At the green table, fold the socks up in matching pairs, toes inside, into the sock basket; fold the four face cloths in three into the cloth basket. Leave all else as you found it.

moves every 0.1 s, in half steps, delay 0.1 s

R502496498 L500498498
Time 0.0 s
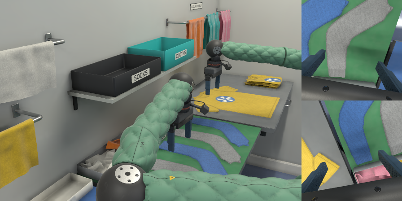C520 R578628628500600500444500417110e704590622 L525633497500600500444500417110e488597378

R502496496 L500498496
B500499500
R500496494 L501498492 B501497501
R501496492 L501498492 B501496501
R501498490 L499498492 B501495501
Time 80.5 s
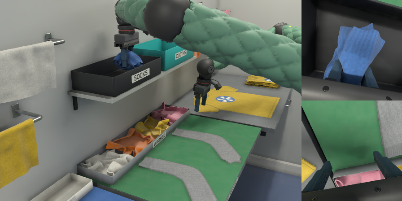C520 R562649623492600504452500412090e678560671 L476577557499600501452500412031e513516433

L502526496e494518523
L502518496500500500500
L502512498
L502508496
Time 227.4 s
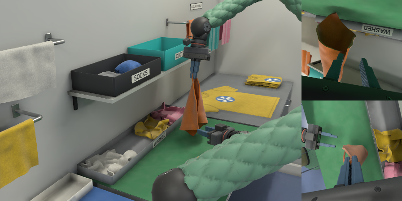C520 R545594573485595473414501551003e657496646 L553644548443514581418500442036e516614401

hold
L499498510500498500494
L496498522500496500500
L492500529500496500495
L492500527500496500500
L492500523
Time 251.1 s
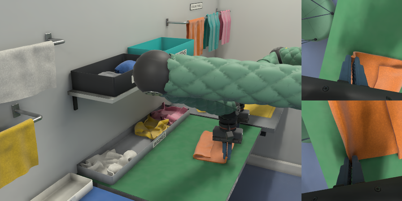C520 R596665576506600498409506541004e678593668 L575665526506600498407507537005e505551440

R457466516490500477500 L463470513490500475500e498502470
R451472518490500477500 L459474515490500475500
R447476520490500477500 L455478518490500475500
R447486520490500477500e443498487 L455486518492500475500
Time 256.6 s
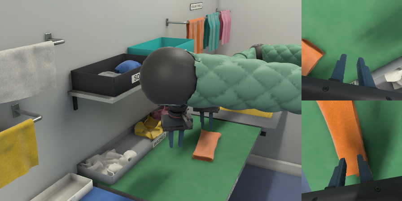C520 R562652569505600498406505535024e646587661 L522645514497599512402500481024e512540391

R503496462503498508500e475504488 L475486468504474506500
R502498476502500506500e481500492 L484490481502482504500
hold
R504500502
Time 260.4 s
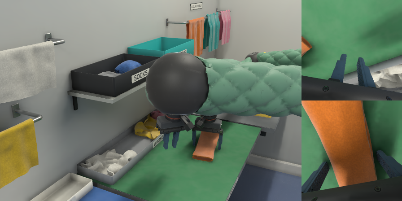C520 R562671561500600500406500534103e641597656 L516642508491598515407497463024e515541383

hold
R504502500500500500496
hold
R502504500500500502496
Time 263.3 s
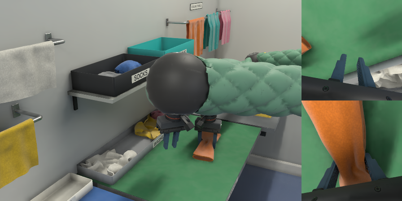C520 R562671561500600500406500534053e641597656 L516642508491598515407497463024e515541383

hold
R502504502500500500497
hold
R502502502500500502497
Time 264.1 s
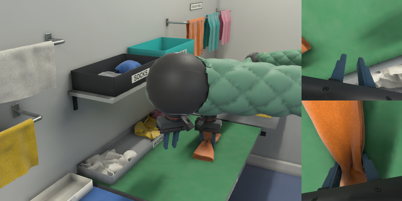C520 R562671561500600501406500534041e641597656 L516642508491598515407497463024e515541383

hold
R502504502500500500497
hold
R500504502500500502497
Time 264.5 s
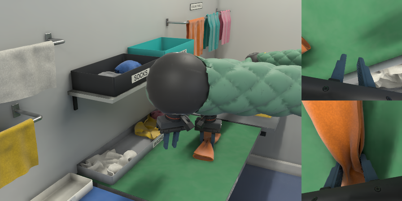C520 R562671561500600500406500534035e641597656 L516642508491598515407497463024e515541383

hold
R502502500500500500497
hold
R502502500500500502497
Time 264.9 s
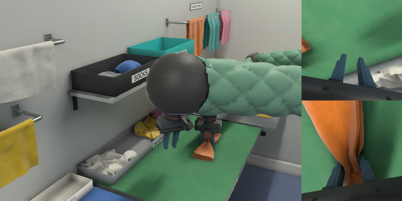C520 R562671561500600500406500534030e642597656 L516642508491598515407497463024e515541383

hold
R502504500500500500497
R502502500
R500490500500500500497
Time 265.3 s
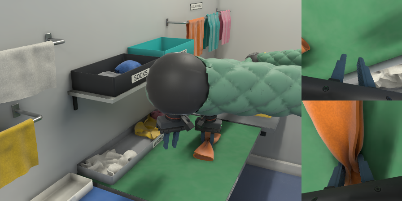C520 R562671561500600500406500534025e642598656 L516642508491598515407497463024e515541383

R500474500e492484501
R502460500500500502497
R502454500
R504450502500502500497
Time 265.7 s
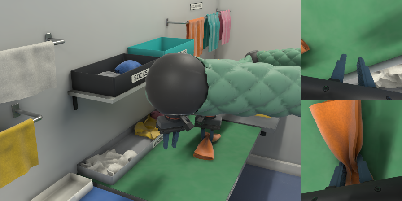C520 R562666561500600500406500534022e641595657 L516642508491598515407497463024e515541383

R502450504
R503438510500500502497
R501424518502502502500e505460510
R502412524502504502497e509450513
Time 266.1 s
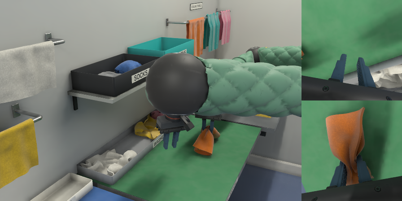C520 R562654562499600500406499534020e642590658 L516642508491598515407497463024e515541383

R502408526500504502500
R504408526500502502497
R502404526500502504500
R502406526502504504500e515454511
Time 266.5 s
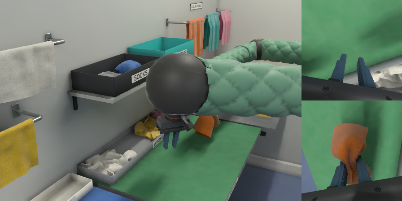C520 R562635567498600501407497536019e645580661 L516642508491598515407497463024e515541383

R502408526e513452509
R502404526502504502500
R504406528500504502500
R502406528500504502500
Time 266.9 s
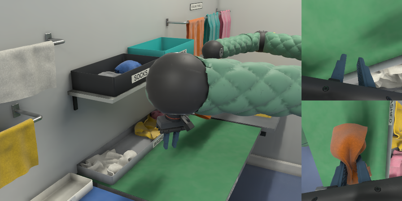C520 R562616573496600502408495539019e649569664 L516642508491598515407497463024e515541383

R502408526500504502500
R502406526502504504500e512454503
R500408528502504504500 Le495502512
R496410530502504504500
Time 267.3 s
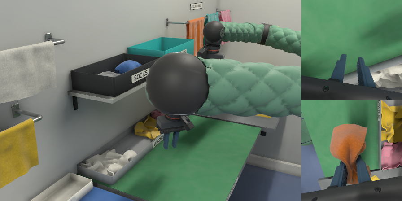C520 R562597579493600503409493541019e653560665 L516643508491598515407497463024e515541383

R490416531502504504500
R487418533502504504500
R485420535502504506500
R483418536502504506497
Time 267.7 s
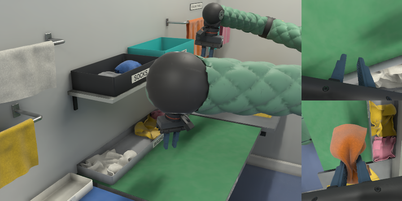C520 R559580586491600505410490543019e656552665 L516642508491598515407497463024e515541383

R485420533504504506500e502462496
R485418535504504506500e509440493
R485418535502504506500e509440491
R485420533502506506500
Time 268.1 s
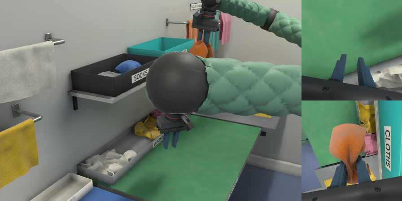C520 R556563593488599507412486545018e658542664 L516642508491598515407497463024e515541383

R485422533502504506500e499464492
R490446525502502504500e499470492 L502498500
R499474510
hold
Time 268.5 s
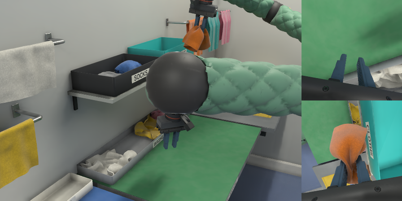C520 R553550599485599508413483547018e660532663 L516642508491598515407497463024e515541383

hold
R502498500
R502498500500502502500
hold
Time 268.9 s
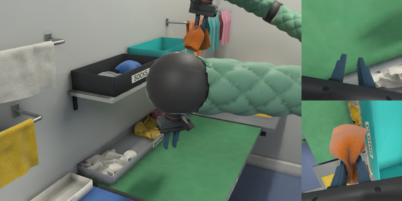C520 R553550599485598509414483547018e661532663 L516642508491598515407497463024e515541383

hold
hold
hold
hold
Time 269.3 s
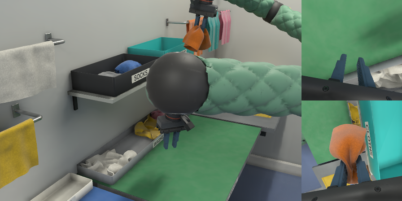C520 R553550599484598509414482548018e661532663 L516642508491598515407497463024e515541383

hold
hold
R516532497490498503500
R528568494478498506500
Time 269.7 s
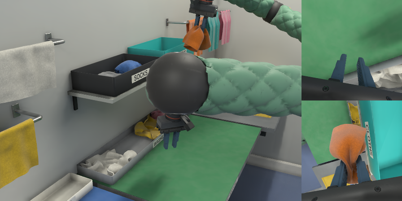C520 R553551599484598508414482548018e661532663 L516642508491598515407497463024e515541383

R534586497470498506500
R534584497470498506500e556570525
R534586493470498506500
R531582491471498508497
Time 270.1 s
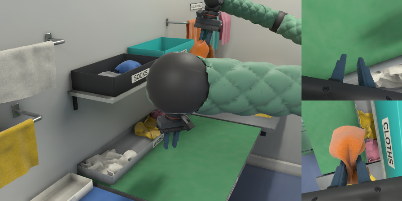C520 R559569598480597488414488549018e672545668 L516642508491598515407497463024e515541383

R531582491471498508500
R531582491470498506500
R533582491470498506500e561558507
R532580493472498506500e559552505
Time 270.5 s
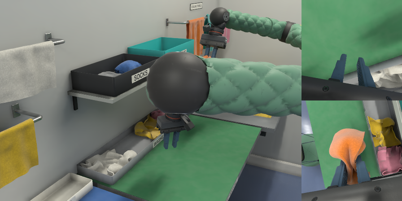C520 R565586596475592468413494549018e686559672 L517642508491598515407497463024e515541383

R532582493472498506500e556552501
R528578494473498508500e554550500 Le495506508
R523572492477498508500e546544498
R517566493481498508500e534538497
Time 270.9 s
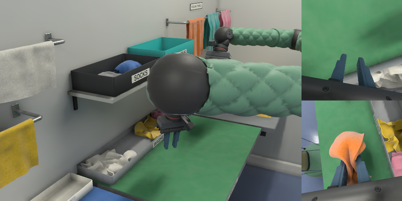C520 R571604595471582451413498549018e701569672 L517642508491598515407497463024e515541383

R513564493481500508500e526534496
R511562493481500510500 Le497496508
R513560493483500509500
R513562493485500509500
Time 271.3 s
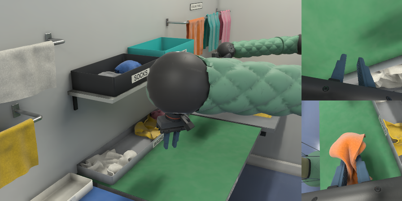C520 R574618594467573440412500548018e710576672 L516642508491598515407497463024e515541383

R511562493483500509500
R512560495483500509500
R511558493485500509497
R509556491487500507500
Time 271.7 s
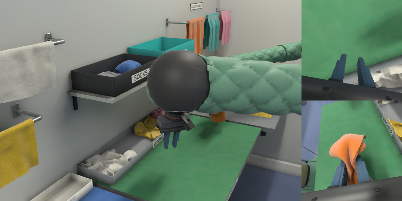C520 R576631593462563432412499548018e716582670 L517642509491598515407497463024e515540383

R503546490490500505500
R499538490494500502500
R497532486
R495530484
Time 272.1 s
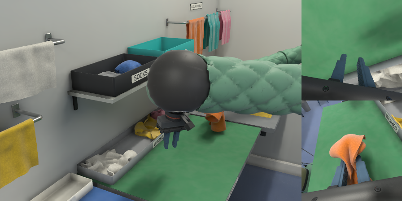C520 R577641592460557428412500548017e717587669 L517642508491598515407497463024e515540383

R492530479
R490532477e466518501
R488530475e464518501
R486530473e460520499
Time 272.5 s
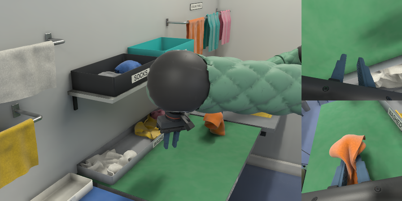C520 R575648588460557428412500548017e713590669 L517642508491598515407497463024e515540383

R488532471
R488530473502500500500
R488528475504500498500
R488526475506500498500
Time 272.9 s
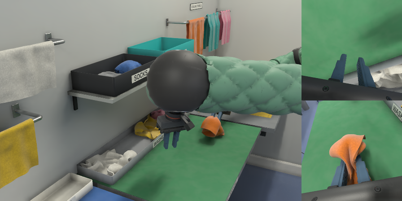C520 R572655582461558429412500548017e707593669 L517642508491598515407497463024e515540383

R488524475506500498500
R488524475508502495500
R490524475508502495500
R490524475510500495500
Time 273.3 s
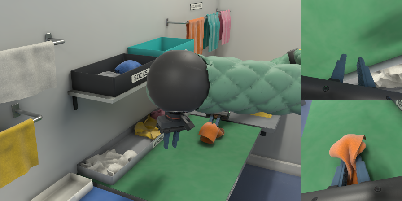C520 R569661578462562432413500549017e701596669 L517642508491598515407497463024e515540383

R492522479515500491500
R492520481521500488500
R493516485523500488500
R493516485523500488500
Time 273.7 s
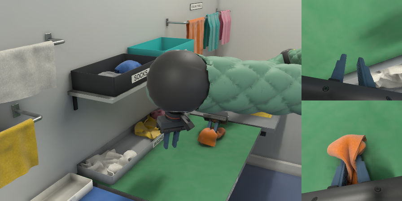C520 R567666574466572440412500548017e692596669 L516642508491598515407497463024e515540383

R497510490515500491500e454492498
hold
R502498500502500500500
hold
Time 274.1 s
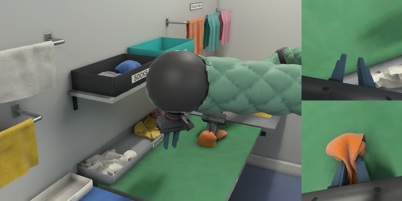C520 R566668572470579446412500548017e685594669 L516642508491598515407497463024e515540383

hold
R502502500511500493500
R502504500523500488500
R502502500527500486500
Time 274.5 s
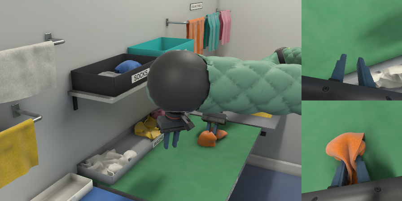C520 R566668572472582451412500548017e683593669 L517642508491598515407497463024e515540383

R504502502529500484500
R504502504529500484500
R504502506529500484500
R504502506529500486500e435482489
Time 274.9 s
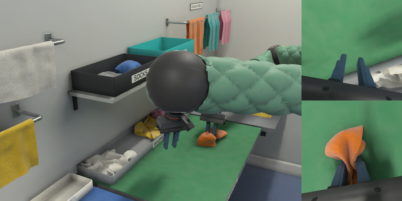C520 R566669573482593468412500548017e673590668 L516642508491598515407497463024e515540383

R504500506529500486500
R504500504529500484500
R504500504527500484500
R502498502517500491500
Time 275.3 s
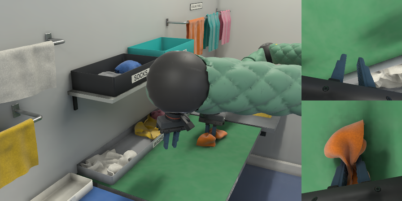C520 R567670574493599487412500548017e661586666 L516642508491598515407497463024e515540383

hold
hold
hold
R502498500500500500540
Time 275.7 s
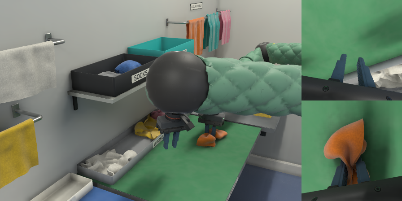C520 R567670574496600493412500548017e657585665 L516642508491598515407497463024e515540383

R502500500500500500540
R502500500500500500540
R502498500500500500540
R502496500500500500540
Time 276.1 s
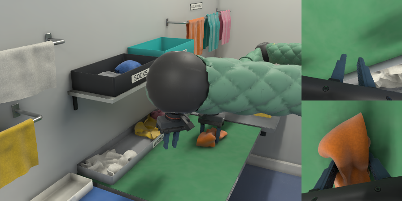C520 R567670574496600492412500548072e656585665 L516642508491598515407497463024e515540383

R502496500500500500521
hold
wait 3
R504482500
R504464502
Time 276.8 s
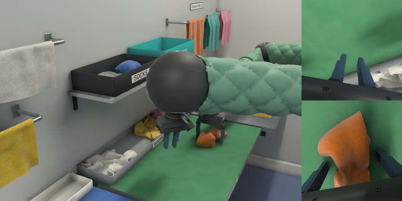C520 R567670574496600492412500548104e656585665 L516642508491598515407497463024e515540383

R504454502e498478502
R502456504e498476502
R504458506
R509462513
